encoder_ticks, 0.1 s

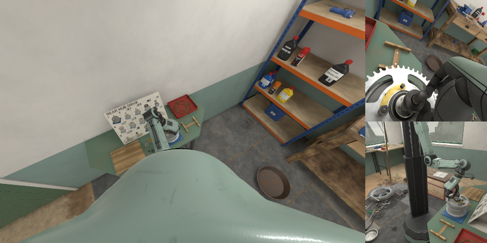R joints -19 14 87 -32 -110 102, 545 52 143, 0 8 -100, -2 -100 -8, 1, tips 23 40 129, 25 67 131, 8 53 77, -13 50 69. Torso joints 827. Base. Head -3 58. Camera 98 -4 992, 53 -3 -85, -5 -100 0
1830,2203,3041,1682,796,3203,1,23,40,129,25,67,131,8,53,77,-13,50,69,827,0,0,2048,2012,2709

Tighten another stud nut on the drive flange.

1830,2202,3046,1681,796,3196,0,23,39,129,25,68,131,8,53,78,-13,50,71,827,0,0,2048,2013,2708
